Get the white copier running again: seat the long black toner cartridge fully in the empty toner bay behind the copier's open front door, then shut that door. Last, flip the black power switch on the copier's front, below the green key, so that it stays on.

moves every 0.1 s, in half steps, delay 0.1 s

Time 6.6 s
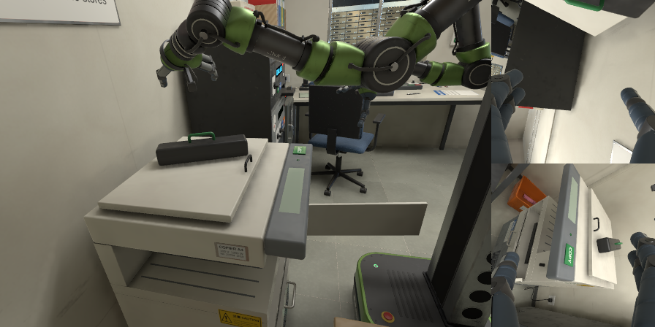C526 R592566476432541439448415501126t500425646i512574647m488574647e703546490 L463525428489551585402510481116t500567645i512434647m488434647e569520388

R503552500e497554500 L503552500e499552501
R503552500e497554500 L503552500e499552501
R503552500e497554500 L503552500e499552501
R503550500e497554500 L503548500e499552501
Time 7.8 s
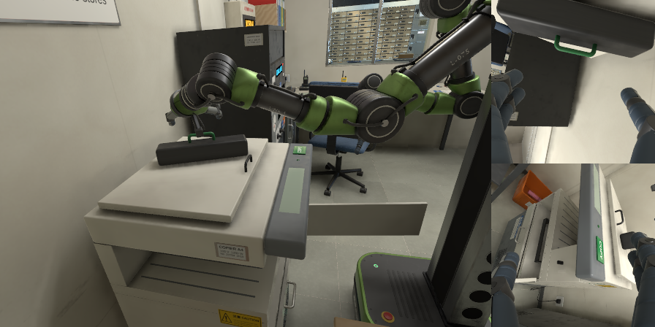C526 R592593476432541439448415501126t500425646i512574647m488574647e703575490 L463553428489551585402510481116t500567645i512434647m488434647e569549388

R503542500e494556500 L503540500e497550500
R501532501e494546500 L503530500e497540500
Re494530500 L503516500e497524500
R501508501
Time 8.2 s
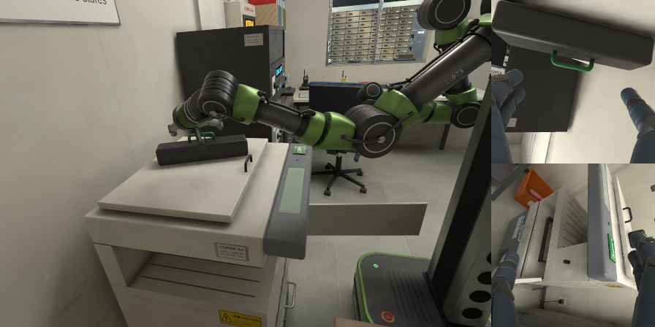C526 R592600476432541439448415501126t500425646i512574647m488574647e703583490 L463560428489551585402510481116t500567645i512434647m488434647e568556388

hold
hold
L501504504503500503500
L501510510508500503500
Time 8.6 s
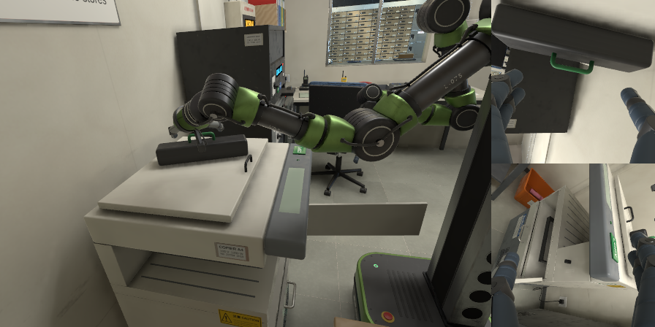C526 R592601476432541439448415501126t500425646i512574647m488574647e703584490 L463560428489551585402510481116t500567645i512434647m488434647e568557388

L499522520517500503500
L499532531525500504500
L499544542535500505500
L497550552539498507500
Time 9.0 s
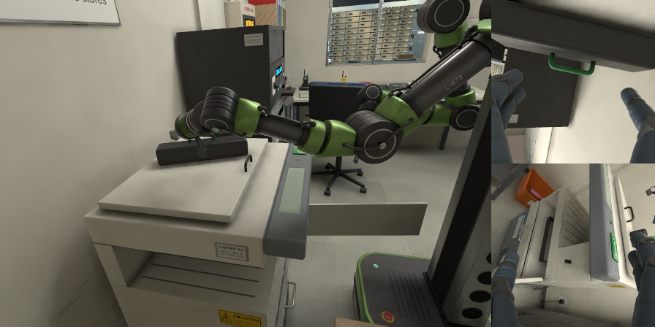C526 R592601476432541439448415501126t500425646i512574647m488574647e703583490 L462565432488540591402510483116t500567645i512434647m488434647e571559388

L495548556539498507500
L495542556534498504500
L495530556527498502500
L496520554520498503500
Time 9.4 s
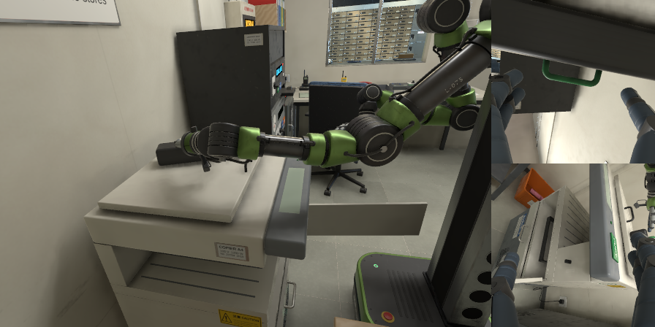C526 R592601476432541439448415501126t500425646i512574647m488574647e703583490 L461572442487520597402511484116t500567645i512434647m488434647e572561391

L496512548
L497506538507500502500
L499502523
hold
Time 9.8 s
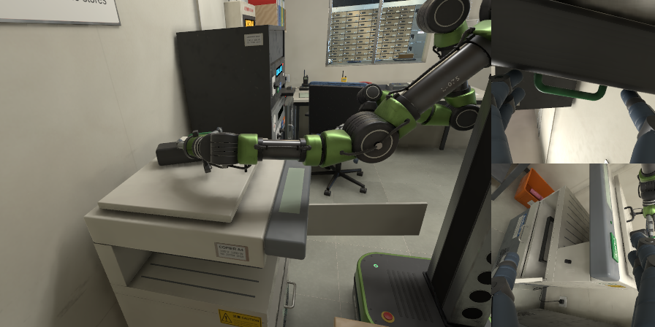C526 R592601476432541439448415501126t500425646i512574647m488574647e703583490 L460574449486514598402511485116t500567645i512434647m488434647e572560394

hold
hold
Lt500491500i500507500
Lt500480503i500517503
Lt500475503i500517503
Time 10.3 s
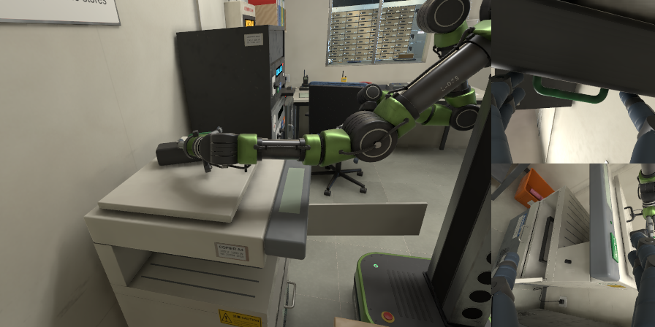C526 R592601476432541439448415501126t500425646i512574647m488574647e703583490 L460574449486514598402511485105t500559646i512440647m488434647e572560394

Lt500476501i500517501
Lt500478500i500517501
Lt500475498
Lt500476497
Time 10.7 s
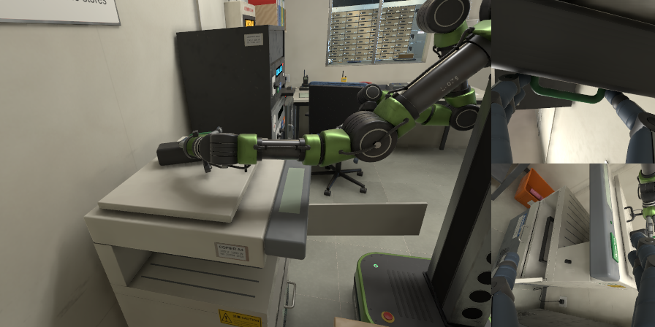C526 R592601476432541439448415501126t500425646i512574647m488574647e703583490 L460574449486514598402511485088t500544648i512444648m488434647e572560394

Lt500476497
Lt500476496
Lt500476496
Lt500476495
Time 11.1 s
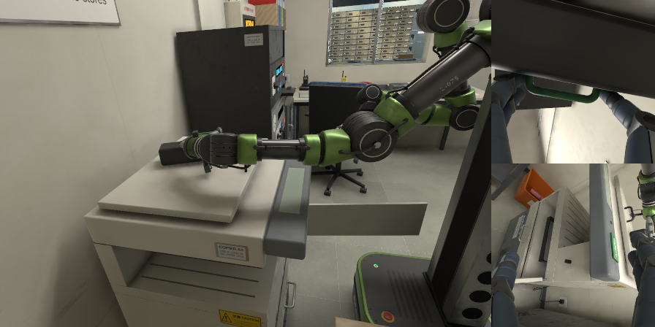C526 R592601476432541439448415501126t500425646i512574647m488574647e703583490 L460574449486514598402511485084t500538648i512438648m488434647e572560394

hold
hold
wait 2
L503492500
hold
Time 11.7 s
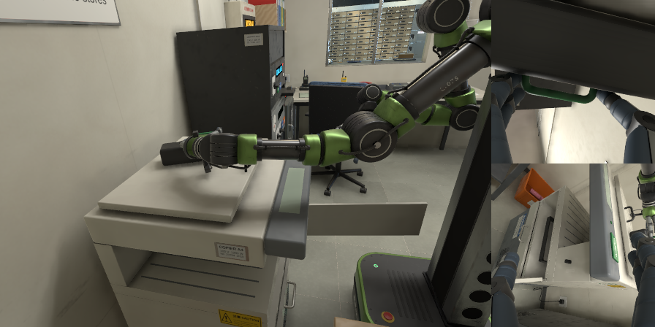C526 R592601476432541439448415501126t500425646i512574647m488574647e703583490 L460574449486514598402511485083t500535647i512436647m488434647e572560394

hold
hold
hold
L506484500
L510472499500498500500
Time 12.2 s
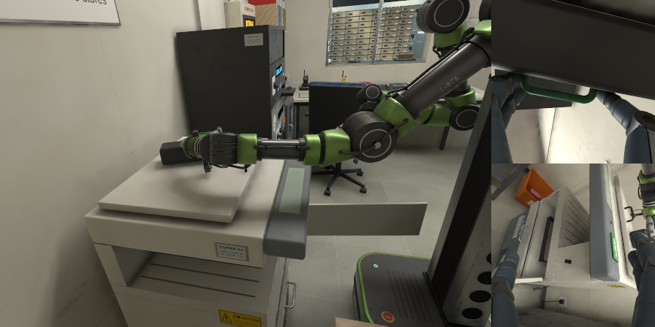C526 R592601476432541439448415501126t500425646i512574647m488574647e703583490 L460573449486514598402511485083t500535647i512435647m488434647e572561394

L526452495500492500500
L547436489500484500500
L581430481501474501500
L608436475503464500500
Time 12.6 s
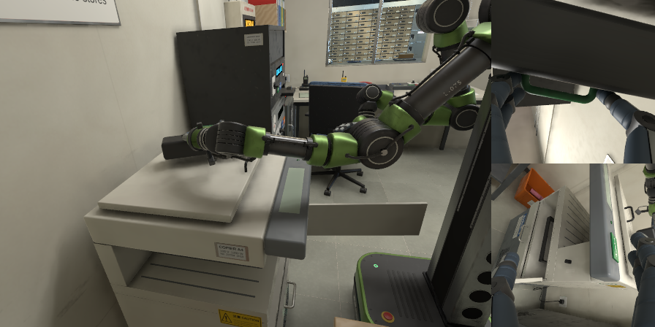C526 R592601476432541439448415501126t500425646i512574647m488574647e703583490 L466565447479515597403511477083t500535647i512435647m488434647e580569394

L630448471504458502500
L637456470504454502500
L641466469504452502500
L642474470504452502500
